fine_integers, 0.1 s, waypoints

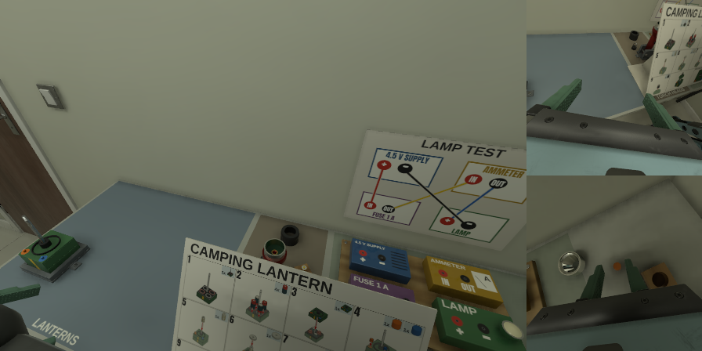R 586 -624 46, 59 -16 -79, -25 -97 1, 38. L 201 447 199, 76 -37 -53, -45 -89 -3, 110. Base. Camera 134 27 629, 77 25 -58, 31 -95 0
58559,-62406,4577,28662,-3626,9730,3759,20125,44738,19908,25135,-6277,14021,11000,0,0,0

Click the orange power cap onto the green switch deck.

59509,-62893,2535,28619,-3640,9747,3697,20104,44750,19915,25130,-6276,14030,11000,15,78,-8
